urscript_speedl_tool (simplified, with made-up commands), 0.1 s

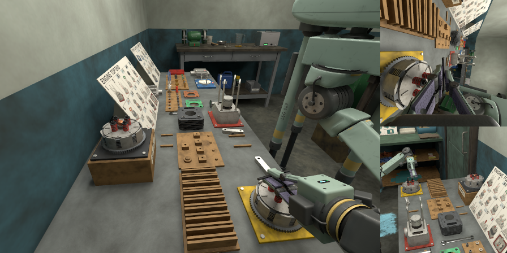R 195 306 295, -18 39 90, -8 -92 39, 5. Base. Camera 431, 0 51 86, 100 -1 0

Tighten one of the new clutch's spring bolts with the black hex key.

speedl(in_tool([-0.002, -0.009, -0.024, 0.00, 0.23, -0.10]), a=5)
rq_move(255)
set_base([0.000, 0.000, 0.00])
